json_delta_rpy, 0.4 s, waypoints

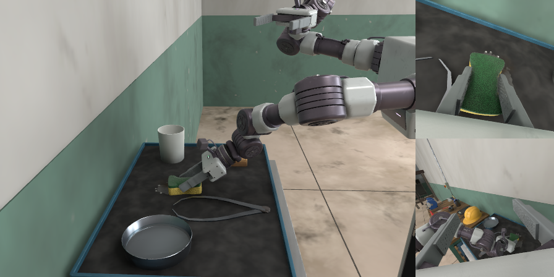R 486 2 455, 63 77 -7, 77 -63 4, 104. L 744 131 19, 82 9 -56, 10 -99 0, 47. Camera 614 1030 541, 5 -92 -39, -100 -5 -1

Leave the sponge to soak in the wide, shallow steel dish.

{"right": {"position": {"x": 3.5, "y": 0.0, "z": -1.2}, "rotation": {"roll": 0.0, "pitch": 0.1, "yaw": 0.0}}, "left": {"position": {"x": 48.5, "y": -5.0, "z": -5.0}, "rotation": {"roll": 0.1, "pitch": 0.2, "yaw": -0.2}, "grip": 0.44}}
